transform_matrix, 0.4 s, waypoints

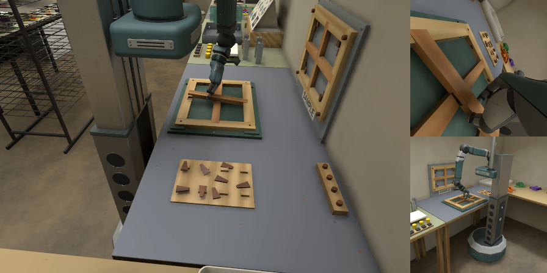R 168 258 849, -36 -2 -93, 3 -100 1, 11, tips 15 30 124, 15 67 125, 7 45 62. Base. Camera 249 -693 1366, -8 78 -62, 99 11 1
matrix: 0.931 0.028 -0.364 0.168 0.023 -1.000 -0.018 0.258 -0.364 0.009 -0.931 0.849; gripper: 0.011; thumb: 0.015 0.030 0.124; index: 0.015 0.067 0.125; middle: 0.007 0.045 0.062
base: 0.000 0.000 0.000

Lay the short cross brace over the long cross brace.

matrix: 0.927 0.030 -0.375 0.170 0.020 -0.999 -0.030 0.258 -0.375 0.020 -0.927 0.841; gripper: 0.000; thumb: 0.020 0.071 0.102; index: 0.025 0.020 0.096
